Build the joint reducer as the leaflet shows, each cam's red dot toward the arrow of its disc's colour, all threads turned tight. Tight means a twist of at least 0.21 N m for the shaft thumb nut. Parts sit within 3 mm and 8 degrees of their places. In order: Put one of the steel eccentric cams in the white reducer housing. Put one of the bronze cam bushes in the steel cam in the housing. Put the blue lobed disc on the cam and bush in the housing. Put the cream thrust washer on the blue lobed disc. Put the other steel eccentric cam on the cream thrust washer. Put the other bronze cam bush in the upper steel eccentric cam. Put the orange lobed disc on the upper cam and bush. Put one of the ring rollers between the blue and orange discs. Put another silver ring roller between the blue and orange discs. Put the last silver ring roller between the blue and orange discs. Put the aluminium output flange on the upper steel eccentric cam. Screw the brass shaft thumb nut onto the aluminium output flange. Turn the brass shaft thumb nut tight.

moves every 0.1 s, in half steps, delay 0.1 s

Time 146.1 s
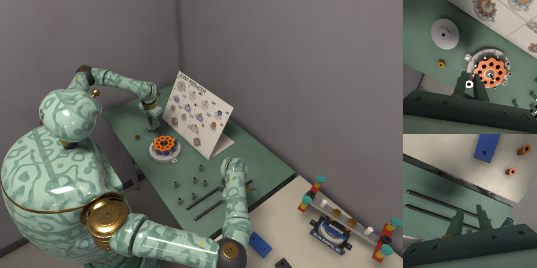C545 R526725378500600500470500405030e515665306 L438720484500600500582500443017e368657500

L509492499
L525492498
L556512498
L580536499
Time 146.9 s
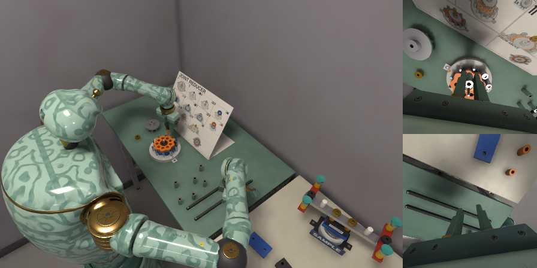C545 R526725378500600500470500405030e515665306 L459729483499600499582501442017e388661498

L512512500
hold
hold
hold
hold
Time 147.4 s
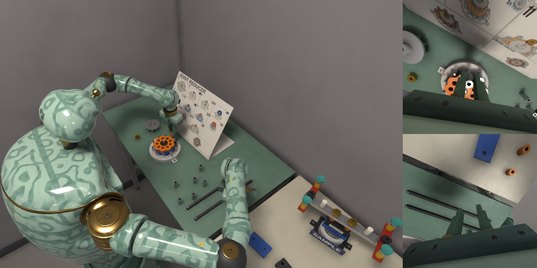C545 R526725378500600500470500405030e515665306 L462731483500600500582500442017e392663496

hold
L497498499
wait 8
L501504502
L502510503
L501512502
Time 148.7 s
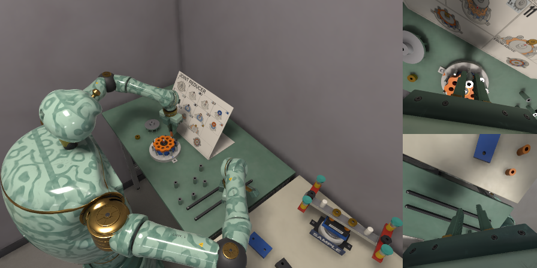C545 R526725378500600500470500405030e515665306 L462731483500600500582500442017e392663496

L499510498
L496506498
L494504499
L496512500
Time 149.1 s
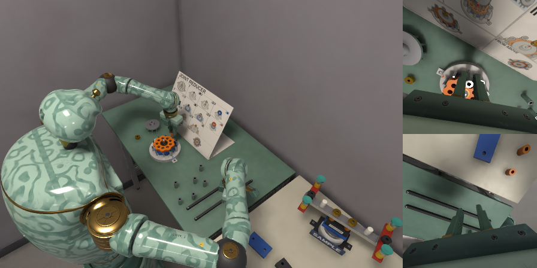C545 R526725378500600500470500405030e515665306 L462734483500600500582500442017e392664496

L498518501
L498514501
hold
hold
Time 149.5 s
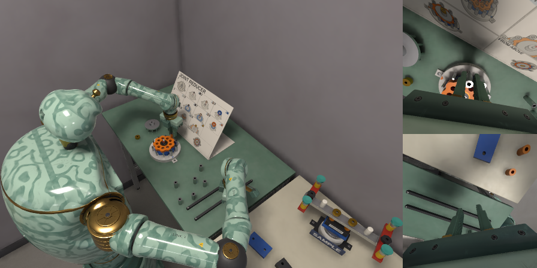C545 R526725377500600500470500405030e515665306 L462737483500600499582500442017e392666496

hold
L498512501
L498522501
L498522501
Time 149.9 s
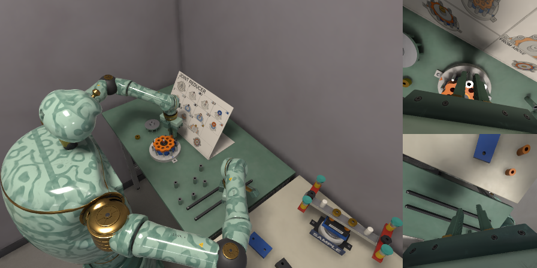C545 R526725377500600500470500405030e515665306 L462739483500600499582500443017e392666496

L498516501
L498508501
hold
L498500501
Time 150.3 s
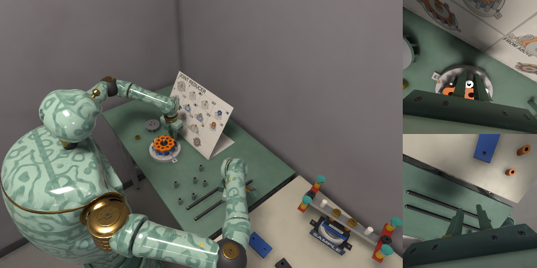C545 R526725377500600500470500405030e515665306 L462742483500600499582500443017e392668496

hold
L498500501501502502516
hold
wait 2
L501494497
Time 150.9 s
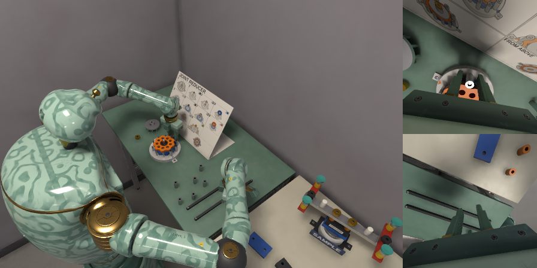C545 R526725378500600500470500405030e515665306 L461742484499600500581500442033e392668496

L501474497
L501448497
L508422483499512498500
L518410461500526500500
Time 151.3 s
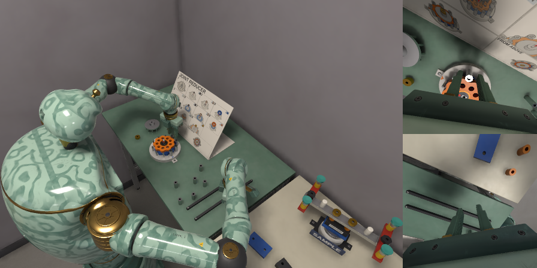C545 R526725378500600500470500405030e515665306 L462734483500600500581500441033e392665496

L534440429500548500500
L545478403500568500500
L551506390501576502500
L550516388501576502500
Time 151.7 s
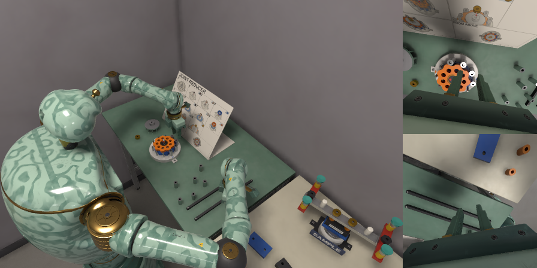C545 R526725377500600500470500405030e515665306 L470724466500600500551500414033e400660493

L550520388500576500500
L551520390499578498500
L550520391497576499500
L551520390500576500500
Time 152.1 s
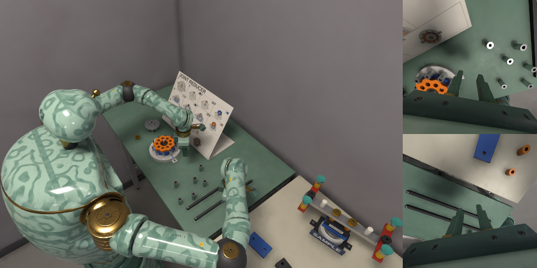C545 R526725378500600500470500405030e515665306 L481728442500600500495500400033e417665482

L548520396500572500500
L544518404499566498500
L533512428499550498500
L520508457501530497500
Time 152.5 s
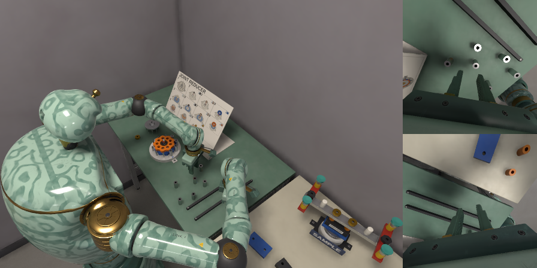C545 R526725377500600500470500405030e515665306 L491732421499600500446500416033e432672465

L509508480499514498500
L502508496
L500506500
hold
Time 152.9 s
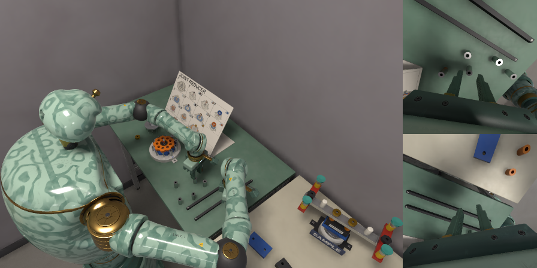C545 R526725378500600500470500405030e515665306 L493734417500600500438500421033e434674460

hold
hold
hold
L498516501
L498532501
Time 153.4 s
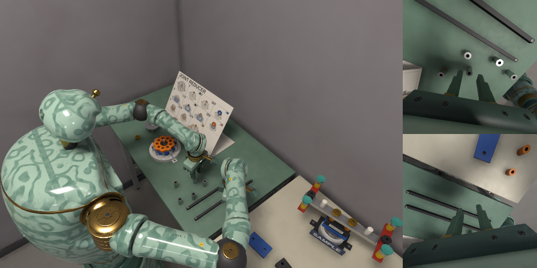C545 R526725377500600500470500405030e515665306 L493735417500600500439500421033e434674460

L497544499
L497544499
L498538501502500499500
L500528500
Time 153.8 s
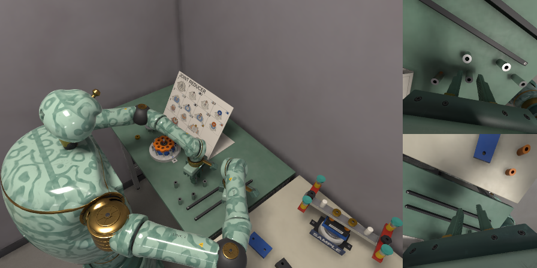C545 R526725377500600500470500405030e515665306 L492744417500600500439500421033e434679459

hold
hold
hold
L498500501500500500467
hold
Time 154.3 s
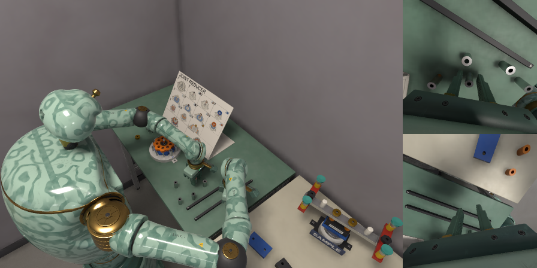C545 R526725377500600500470500405030e515665306 L493747417500600500439500421033e433682458

hold
hold
L493490504500504500500
L485476510500510500500
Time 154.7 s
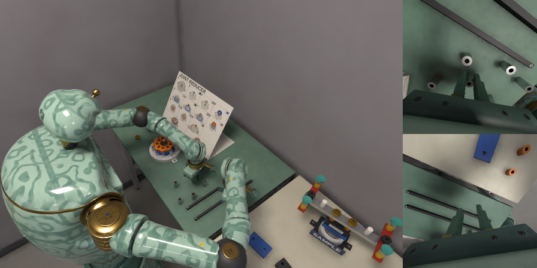C545 R526725377500600500470500405030e515665306 L492747417500600500439500421017e433682458

L463468528500522500500
L437466554500540500500
L418468568499550503500
L409470574499554503500
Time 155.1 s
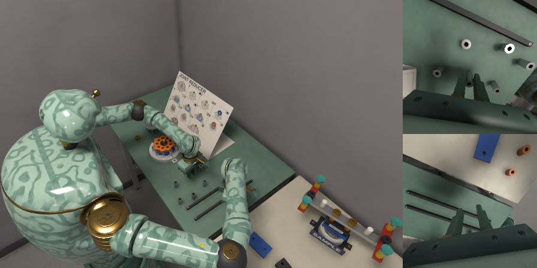C545 R526725377500600500470500405030e515665306 L485741423501600500426501433017e428679468

L411470572499556503500
L413470571501556502500e413494569
L414472570502554503500e412496560
L418474565502550503500
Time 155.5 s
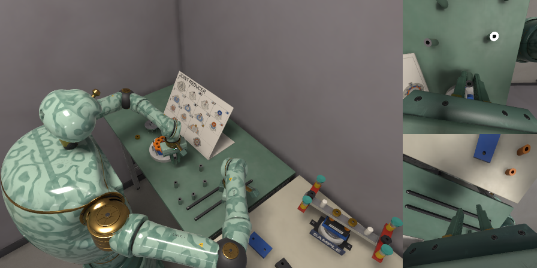C545 R526725377500600500470500405030e515665306 L466734439501600500405501468017e410677486

L434480553499540503500
L456492535499526503500
L477500517501514502500
hold
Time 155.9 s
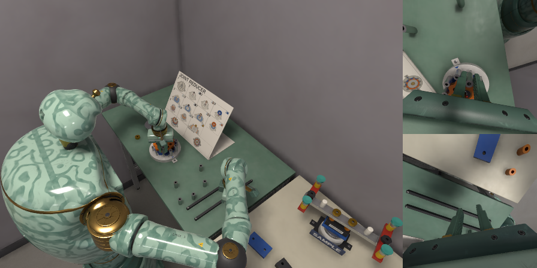C545 R526725378500600500470500405030e515665306 L452731451500600500400500497017e394676494

L498500501
hold
hold
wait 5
Re497492499 L500506500
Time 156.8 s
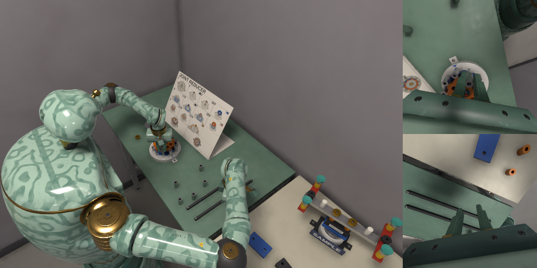C545 R526725378500600500470500405030e515665306 L451731451500600500400500499017e393676494

L500512500
L499512498
L500512500
L500506504
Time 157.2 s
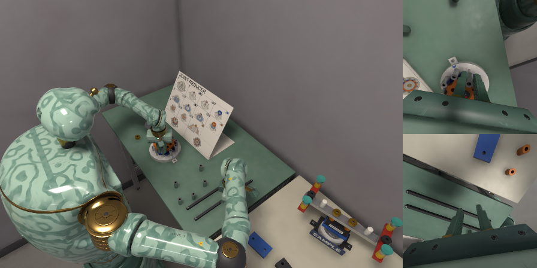C545 R526725377500600500470500405030e515664306 L451733451500600500400500499017e393677494

L498504504
L498510501
L499518498
L499514498
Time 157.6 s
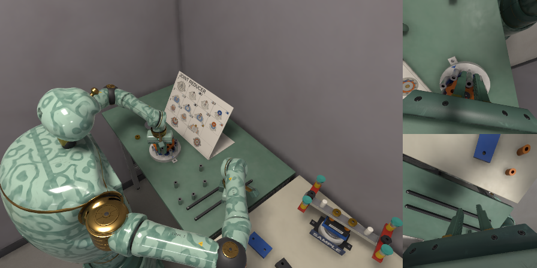C545 R526725377500600500470500405030e515664306 L451735452500600500400500499017e392678493

hold
hold
L499510498
L499522498
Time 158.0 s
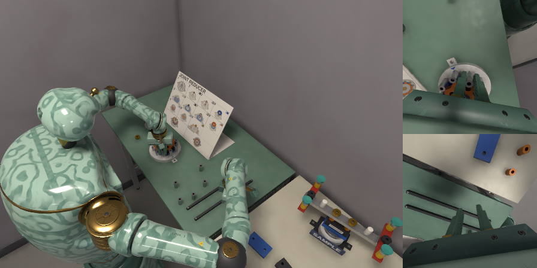C545 R526725378500600500470500405030e515664306 L451737452500600500400500499017e392680493

L500522500
L498522501
hold
L498520501
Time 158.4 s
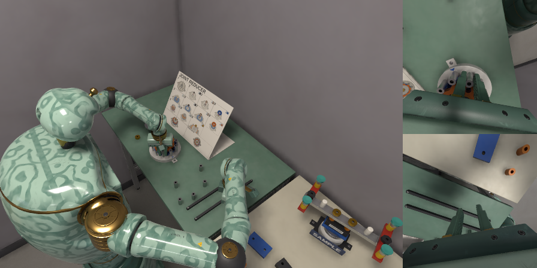C545 R526724377500600500470500405030e515664306 L451739452501600501400501499017e392681493

hold
hold
L498500501
L498484501
L499470498
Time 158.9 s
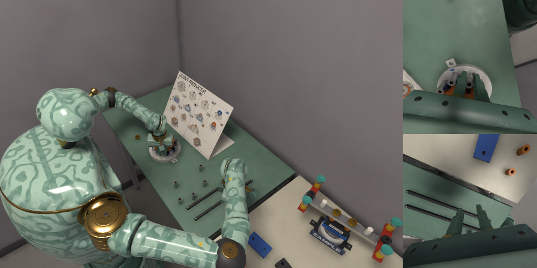C545 R526725377500600500470500405030e515664306 L451739452500600501400500499017e392681493

L499468498
L499482498
L500494500
hold
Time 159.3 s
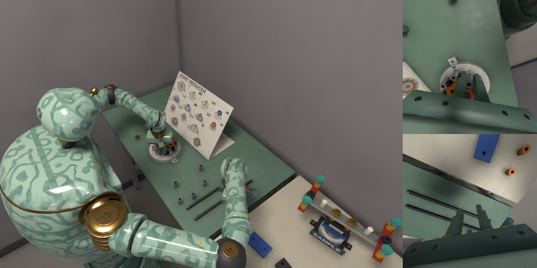C545 R526725377500600500470500405030e515664306 L451734451500600500400500499017e392678494

hold
hold
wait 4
L499494498496500500500
L499492498491500501500
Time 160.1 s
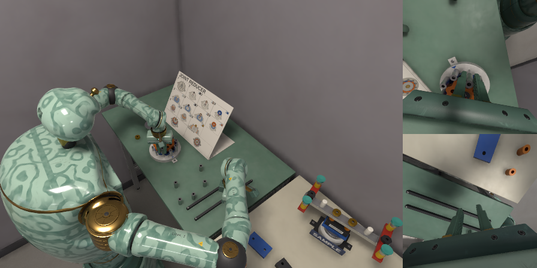C545 R526725377500600500470500405030e515664306 L451734451500600500400500499017e392678494

L500498500
L500506500497500499500
L498506501
L498504504
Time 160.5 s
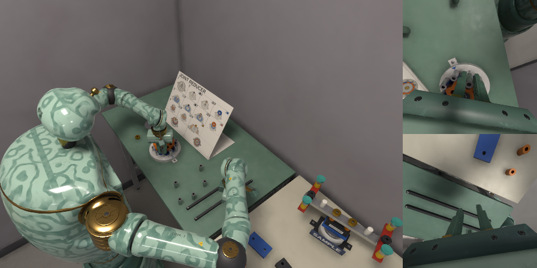C545 R526725378500600500470500405030e515664306 L451734451500600496400500499017e391678494

L497510502
L499518498
L499514498
hold
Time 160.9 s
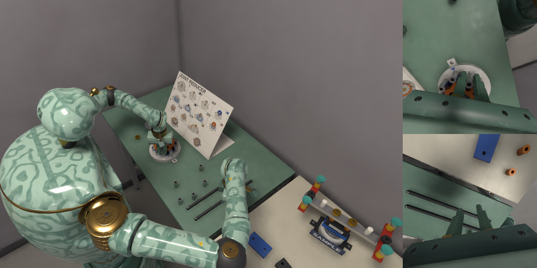C545 R526725377500600500470500405030e515664306 L451737452500600496400500499017e390680494

hold
L500512500504500500500
L499524498507500500500
L499522498507500500500
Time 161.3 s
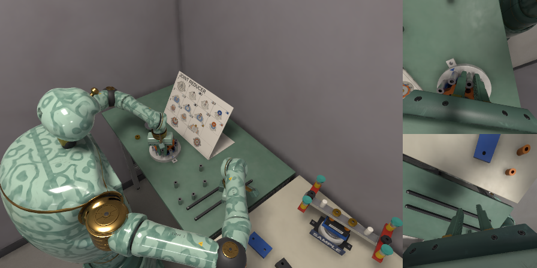C545 R526725378500600500470500405030e515664306 L451739452500600498400500499017e391681493

L500516500
hold
hold
hold
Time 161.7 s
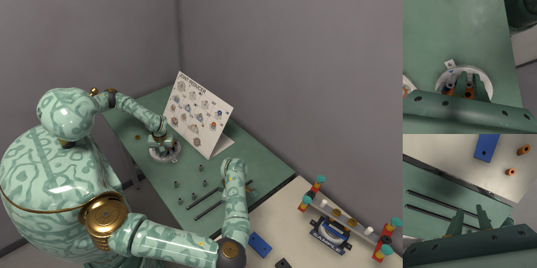C545 R526725378500600500470500405030e515664306 L451742452500600500400500499017e391682492

L497504499500500500516
hold
hold
hold
L503490493
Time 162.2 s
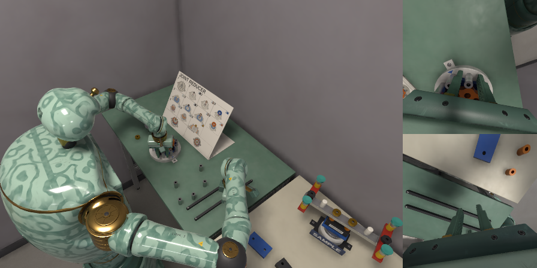C545 R526725378500600500470500405030e515664306 L451742452500600500400500499033e391683492

L508476483500502500500
L520470457500506500500
L537476423500508500500
L548482399500510500500
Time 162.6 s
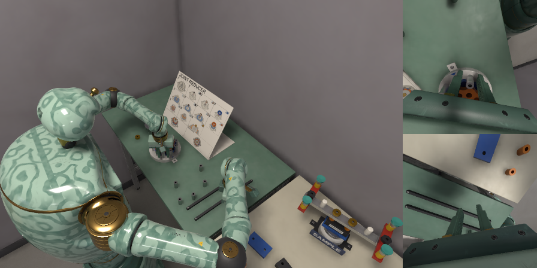C545 R526725378500600500470500405030e515664306 L453738447500600500400500501033e396681491

L551484393500512500500e595500440
L547486395500512500500
L543486402500510500500
L537488420499508498500
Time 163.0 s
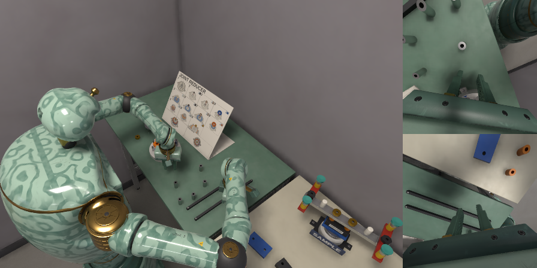C545 R526725377500600500470500405030e515664306 L464735425499600500400499509033e416680479

L525492446499506498500
L512498471
L504504491
L499506498
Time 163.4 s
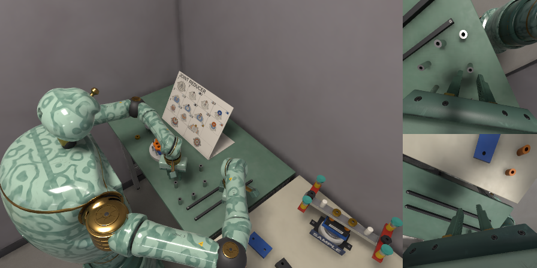C545 R526725377500600500470500405030e515664306 L470734412499600500401499514033e426678470

hold
hold
L500500500
hold
hold
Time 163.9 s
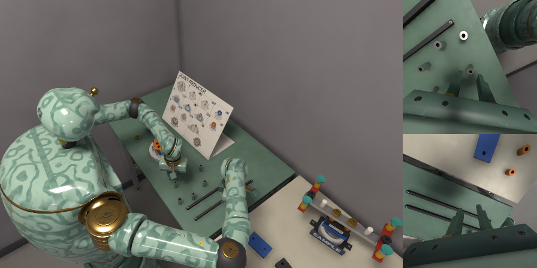C545 R526725377500600500470500405030e515664306 L470734412500600500401500514033e426679470

L496514498
L494530494
L495542496
L498544497
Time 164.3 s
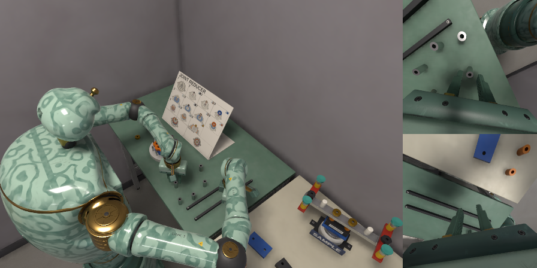C545 R526725377500600500470500405030e515664306 L469739411500600500401500514033e425681469

L498538497e490534492
L497526499
L498512501
L500504500
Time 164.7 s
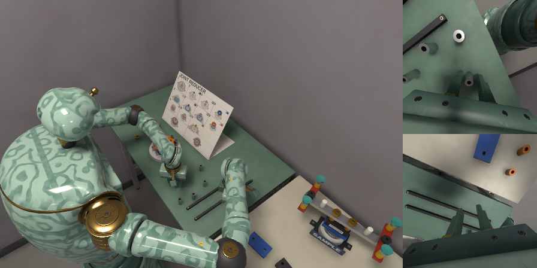C545 R526725377500600500470500405030e515664306 L469746411500600500401500514033e423688468

hold
hold
L497498499500502500467
hold
hold
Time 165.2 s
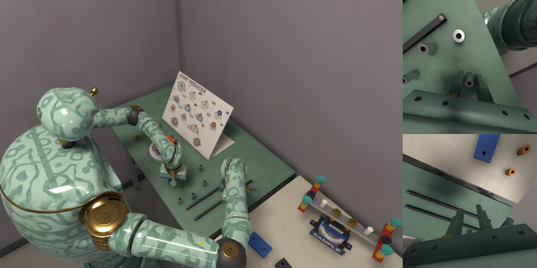C545 R526725377500600500470500405030e515664306 L469746411500600500401500514017e423688467

hold
L498496501
L495482510500502500500
L484468524500508500500
L465462553500516500500
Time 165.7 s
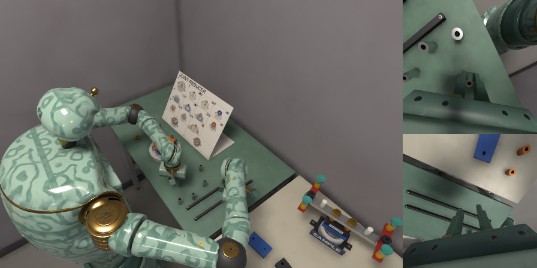C545 R526725377500600500470500405030e515664306 L468744413500600500401500516017e423687469

L447462581500524500500
L440462592501530502500
L437462596501530502500e416480569
L438462593501530502500e409482562
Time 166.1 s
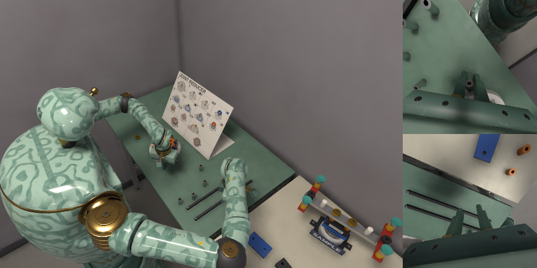C545 R526725378500600500470500405030e515664306 L457736430501600500406501534017e411682482

L436464594501530502500e402480554
L441470591501528502500
L447480581501526502500
L463500554499518503500
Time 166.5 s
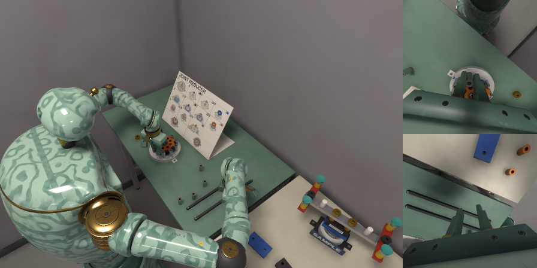C545 R526725378500600500470500405030e515664306 L445729449501600500415501553017e390678494

L483518525501508502500
L494516509
hold
hold
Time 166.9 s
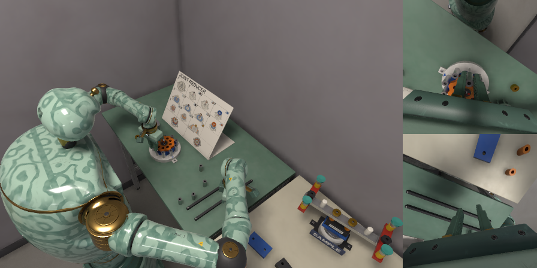C545 R526725377500600500470500405030e515664306 L441731455500600500419500558017e382679496

hold
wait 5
L500504500
L500510500
L500512500
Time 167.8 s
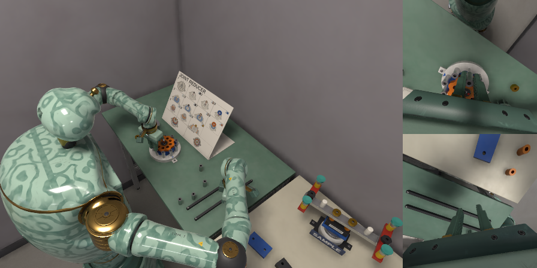C545 R526725378500600500470500405030e515664306 L441731455500600500419500558017e382679496

L500510500
L501506502
L500504504
L499512503
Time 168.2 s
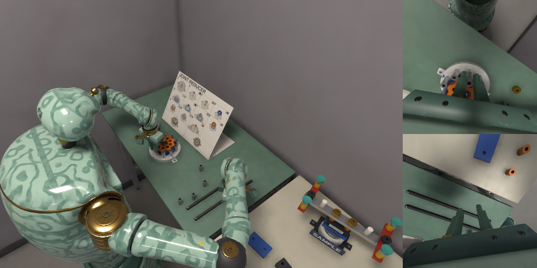C545 R526725378500600500470500405030e515664306 L441734455500600500419500558017e381680496

L497518499
L499514498
hold
hold
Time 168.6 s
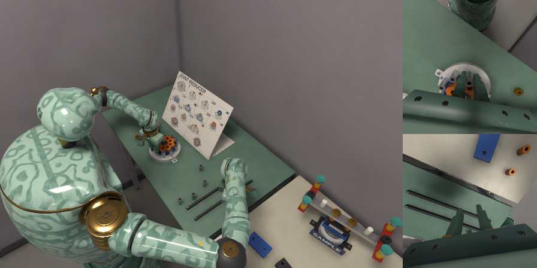C545 R526725378500600500470500405030e515664306 L441737455500600500418500558017e381682495

hold
L497510499
L498522501
L500522500
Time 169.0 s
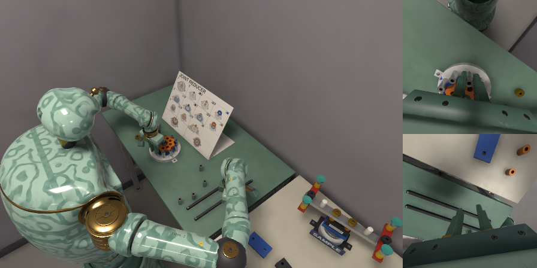C545 R526725377500600500470500405030e515664306 L441738455500600500418500558017e381683495

L500516500
L500508500
hold
hold
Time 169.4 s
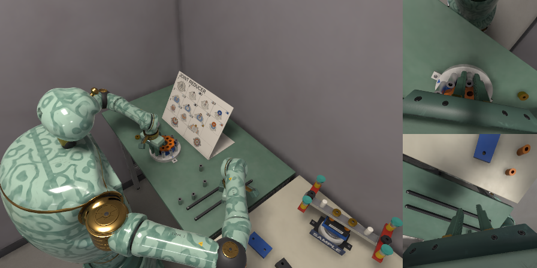C545 R526725378500600500470500405030e515664306 L441741455500600500418500558017e380685495

L499498498500500500516
hold
hold
L500500500
L500496500
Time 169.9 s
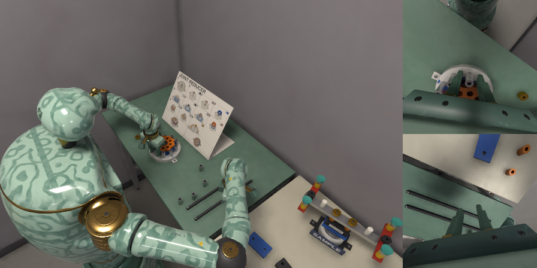C545 R526725378500600500470500405030e515664306 L441741455500600500418500558033e380685495

L500476500
L500454496500502500500
L511436479500506500500
L523434457500510500500
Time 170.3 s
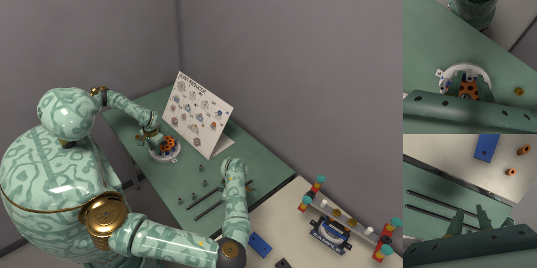C545 R526725378500600500470500405030e515664306 L442735455500600500419500559033e381682495

L538460429500518500500
L549494405498524501500
L553508396498528501500e605520446
L555510395500528500500e600522437
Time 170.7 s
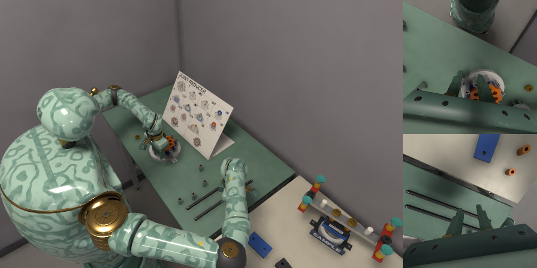C545 R526725377500600500470500405030e515664306 L450729438500600500429500570033e397677492

L555510395500526500500e595518429
L555510395499526498500e587516424
L553512396499526498500e578518418
L553512396499526498500e571518410
